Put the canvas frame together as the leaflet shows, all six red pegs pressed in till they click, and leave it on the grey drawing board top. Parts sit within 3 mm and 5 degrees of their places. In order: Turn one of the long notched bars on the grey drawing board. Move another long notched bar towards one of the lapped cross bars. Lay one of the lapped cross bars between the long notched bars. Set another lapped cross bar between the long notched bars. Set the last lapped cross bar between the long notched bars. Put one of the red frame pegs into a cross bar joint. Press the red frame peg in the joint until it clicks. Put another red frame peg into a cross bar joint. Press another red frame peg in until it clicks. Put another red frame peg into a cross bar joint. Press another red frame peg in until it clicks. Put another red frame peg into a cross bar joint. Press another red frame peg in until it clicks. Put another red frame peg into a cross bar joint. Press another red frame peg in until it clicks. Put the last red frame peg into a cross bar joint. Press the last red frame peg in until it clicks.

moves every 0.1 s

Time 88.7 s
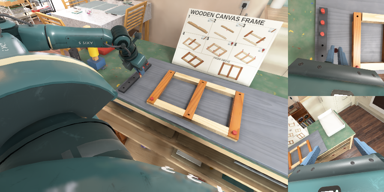C546 R622515220557565550562505422110e585520129 L498598384531589534574500433012e414537335 E551546

L532499464499518500500
L532500464499518500500
L531500463500519500500
L531500463500519500500
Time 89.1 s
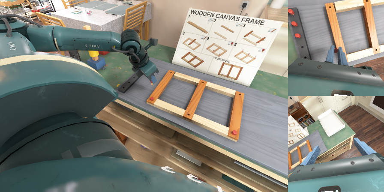C546 R622515220557565550562505422110e585520129 L511598369538589525554501416012e418538338 E551546

L531501463500518500500
L531501464499518500500
L530501464499518500500
Re500500500 L530501464500518500500e524503515
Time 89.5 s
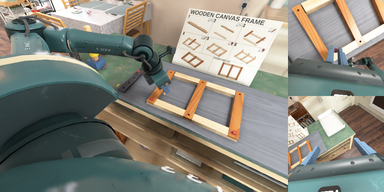C546 R622515220557565550562505422110e585520129 L524598354542589514530500405012e425540343 E551546

L531502463500518500500e527502516
L531502464500518499500e529501516
L528507465499517500500e530505514
L524509470500515500500
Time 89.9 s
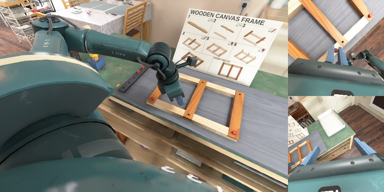C546 R622515220557565550562505422110e585520129 L537600340544590503505501400012e437541350 E551546

L516512479500510500500
L509512489500506500500
L503508496
hold
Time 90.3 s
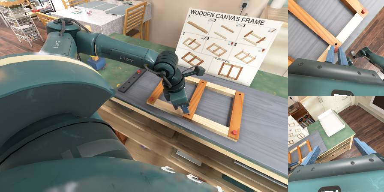C546 R622515220557565550562505422110e585519129 L540604335544590500497501400012e444544352 E551546

hold
L500500500
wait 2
L505500500
L511501500500500499500
L514501501
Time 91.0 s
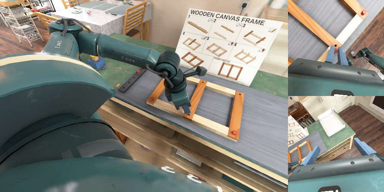C546 R622515220557565550562505422110e585519129 L542604335545590500498501400012e446544353 E551546

L512501501
L507501500
L503502500
L500504500
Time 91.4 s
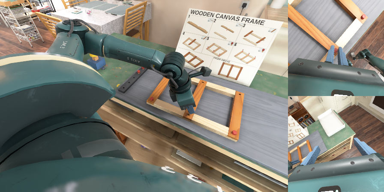C546 R622515220557565550562505422110e585519129 L546605336545589500498501400012e449545354 E551546

L500505500
L499506500
L500505499
L500506500
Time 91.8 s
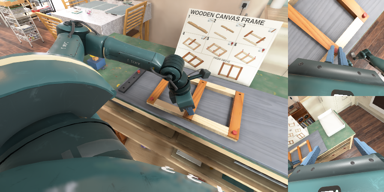C546 R622515220557565550562505422110e585519129 L545607336545589500498501400013e449545354 E551546

L500506500
hold
L500504500
hold
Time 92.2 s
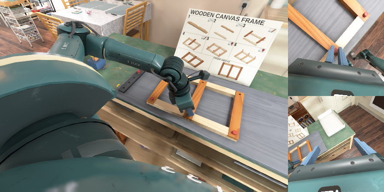C546 R622515220557565550562505422110e585520129 L546608335545589500498501400012e449546354 E551546

hold
L500505500
L500508500499499500510
hold
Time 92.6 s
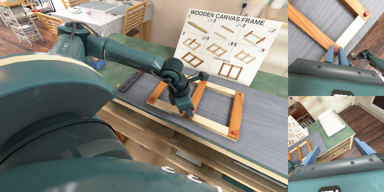C546 R622515220557565550562505422110e585520129 L545610335545589500498500400019e449546354 E551546

L500505500
hold
L500500500
L500491500
L500483500
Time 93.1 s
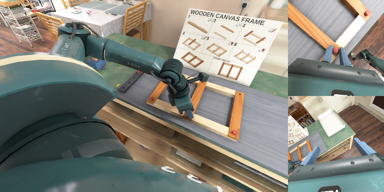C546 R622515220557565550562505422110e585519129 L545609335545589499499500400022e449546353 E551546

L502485501
L503494500
hold
hold
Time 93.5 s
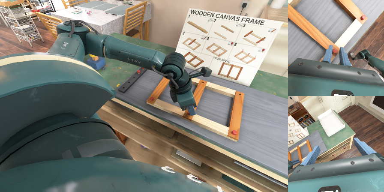C546 R622515220557565550562505422110e585519129 L546605335545589499499500400022e449545354 E551546

hold
L500500500501501500477
hold
L500500500500500500500
hold
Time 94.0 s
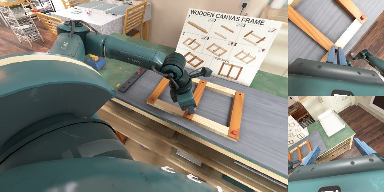C546 R622515220557565550562505422110e585519129 L546605335545589500498501400004e449545354 E551546

hold
hold
L500502500
L500506500
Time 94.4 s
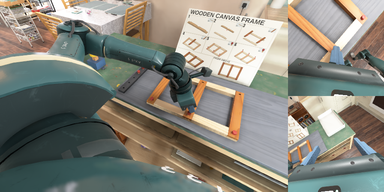C546 R622515220557565550562505422110e585519129 L546605335545589500498501400000e449545354 E551546

L500509500
L500510500
L499513500
L499516500
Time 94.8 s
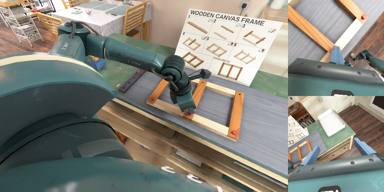C546 R622515220557565550562505422110e585520130 L547607336546589500498501400000e450546354 E551546

L499516500
hold
hold
hold
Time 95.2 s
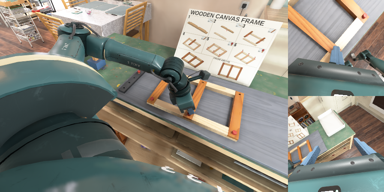C546 R622515220557565550562505422110e585520130 L547607336547588500498501400000e449546354 E551546

L500506501
L500499501
L499488502
L497479505500498500526
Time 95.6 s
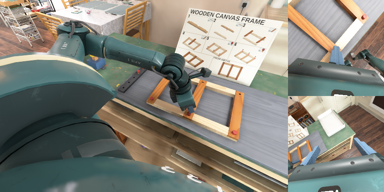C546 R622515220557565550562505422110e585519129 L546604336545589500498500400000e449546353 E551546

L489478515500493500500
L482483526501489499500
L475489536501485499500
L471493542501482498500
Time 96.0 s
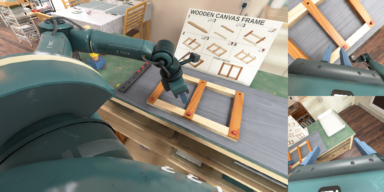C546 R622515220557565550562505422110e585519129 L538598347546588508516501401026e440543351 E551546

L469497544501481498500
L468500545501481499500
L468500544501481499500
L468500544501481499500
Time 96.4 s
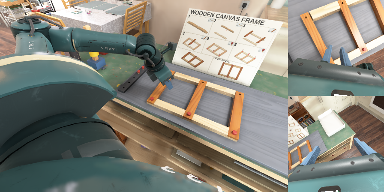C546 R622515220557565550562505422110e585519129 L524597365544587522542501409026e428541345 E551546

L467500544501481499500
L467500544501481499500
L468500544501481498500
L467500544501481498500
